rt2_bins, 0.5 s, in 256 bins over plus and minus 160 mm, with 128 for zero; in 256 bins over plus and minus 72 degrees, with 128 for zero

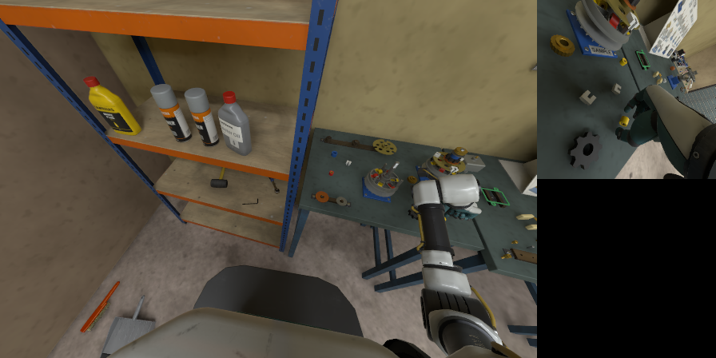R 452 -552 17, -16 -11 -98, 46 -89 2, 21, tips 15 22 124, 15 71 125, 7 43 74, -10 40 66, -22 39 60. Base. Head 9 51. Camera 81 7 604, 60 10 -79, 15 -99 -1

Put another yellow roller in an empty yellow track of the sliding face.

0 127 128 129 130 127 124 200 128 128 128 128 128 128 128 128 128 128 128 128 128 128 128 128 128 128 128 128
